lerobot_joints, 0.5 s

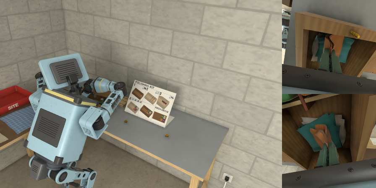R joints 142 3 -95 104 96 -62 4, 404 140 97, 13 37 -92, -98 -11 -18, 3. L joints 133 57 -81 136 97 -94 -3, 392 211 106, 19 -4 -98, 98 12 18, 4. Torso joints 332. Base. Camera -913 -1090 1137, 78 40 -48, 48 -87 6
{"right_j1.pos": 141.6, "right_j2.pos": 3.5, "right_j3.pos": -95.2, "right_j4.pos": 103.9, "right_j5.pos": 96.1, "right_j6.pos": -61.7, "right_j7.pos": 3.9, "right_grip.pos": 3, "left_j1.pos": 132.8, "left_j2.pos": 56.9, "left_j3.pos": -80.8, "left_j4.pos": 136.4, "left_j5.pos": 97.0, "left_j6.pos": -94.0, "left_j7.pos": -3.2, "left_grip.pos": 3, "t1.pos": 332.4, "forward.pos": 0.0, "left.pos": 0.0, "turn_left.pos": 0.0}

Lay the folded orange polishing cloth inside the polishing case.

{"right_j1.pos": 139.0, "right_j2.pos": 1.6, "right_j3.pos": -96.4, "right_j4.pos": 104.0, "right_j5.pos": 98.3, "right_j6.pos": -63.3, "right_j7.pos": 5.4, "right_grip.pos": 2, "left_j1.pos": 127.8, "left_j2.pos": 59.8, "left_j3.pos": -81.7, "left_j4.pos": 138.7, "left_j5.pos": 97.2, "left_j6.pos": -89.8, "left_j7.pos": -3.7, "left_grip.pos": 0, "t1.pos": 332.4, "forward.pos": -0.1, "left.pos": -0.1, "turn_left.pos": 0.0}
